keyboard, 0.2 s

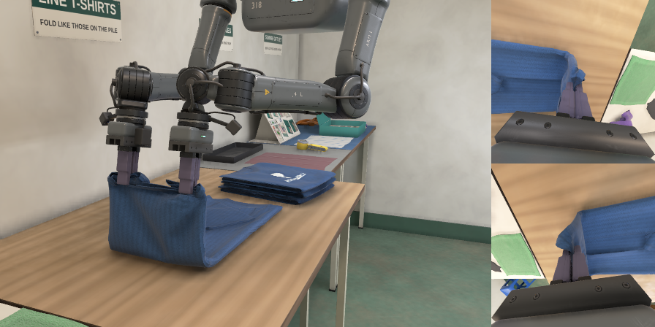R -262 243 952, -9 98 -19, 42 21 88, 7. L -117 243 884, -9 98 -19, -41 -20 -89, 5. Base. Camera 423, 0 21 98, 100 0 0

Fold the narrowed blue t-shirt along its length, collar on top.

R> a7 r1 s12 x2 L> a7 s11 x5 B -13 -3 -0.1
